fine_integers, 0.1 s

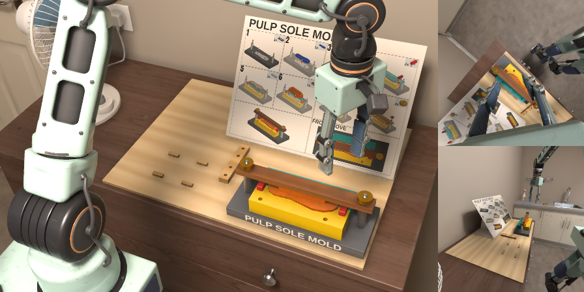R 364 -341 257, 0 0 -100, -84 54 0, 60. Base. Camera -317 -475 896, 65 36 -67, 42 -90 -8
36442,-34149,25650,-15048,27538,-40,6012,0,0,0

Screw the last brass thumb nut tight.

done
